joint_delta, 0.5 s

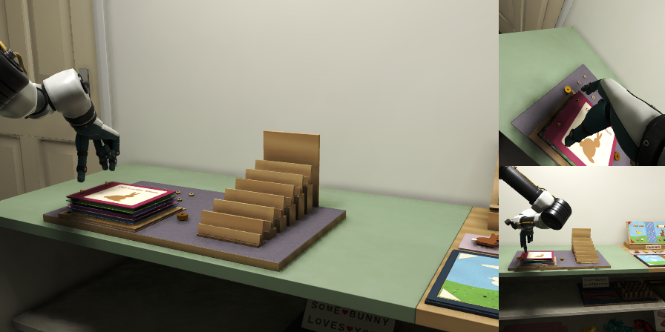R joints -32 48 121 19 -49 36, 330 -376 108, 0 0 -100, 100 -5 0, 96, tips 15 -12 123, 23 105 125, 6 106 125, -10 40 66, -22 39 60. Torso joints 432. Base. Camera -793 -989 400, 95 21 -23, 21 -98 -1

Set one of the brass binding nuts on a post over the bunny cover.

R630348460467385406479t500515502i500487501m500485500r500500500l500500500 B500500500
